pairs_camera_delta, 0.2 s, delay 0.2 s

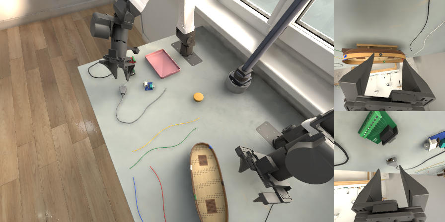R -193 -145 669, -17 91 38, 97 23 -11, 50. L 226 201 423, -53 64 55, 17 72 -67, 75. Camera 558, 2 -50 -87

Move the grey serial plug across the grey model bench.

R: position x=-1 y=+21 z=-8 rotation rx=+0.6 ry=-7.3 rz=-13.5 | L: position x=+0 y=+0 z=+0
